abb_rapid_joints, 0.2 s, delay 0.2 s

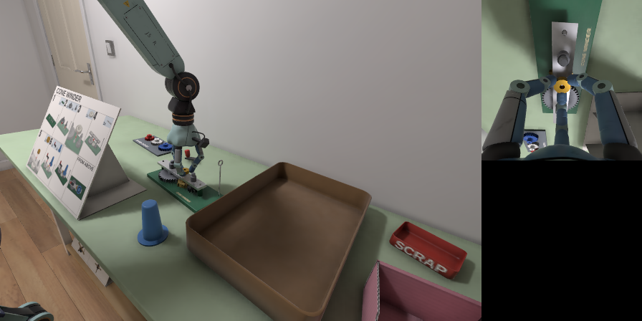R joints 25 39 98 4 37 -167, 460 -222 73, 0 0 -100, -75 66 0, 22, tips 0 -18 146, 17 9 146, -16 10 146. Torso joints 296. Base. Camera -2 -637 403, 81 39 -43, 47 -88 8
MoveAbsJ [24.8,39.4,98.3,4.2,36.7,-166.7], vmax, fine, tool0;
g_MoveTo 21.5;
Set_thumb [0.0,-18.4,146.3];
Set_index [16.6,8.9,146.1];
Set_middle [-16.4,9.6,146.5];
Set_torso [296.1];
Set_base [0.0,0.0,0.0];

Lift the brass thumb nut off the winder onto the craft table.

MoveAbsJ [24.8,38.8,98.3,4.1,37.4,-166.6], vmax, fine, tool0;
g_MoveTo 6.9;
Set_thumb [0.0,-10.3,142.7];
Set_index [5.6,3.6,140.7];
Set_middle [-4.5,2.7,140.7];
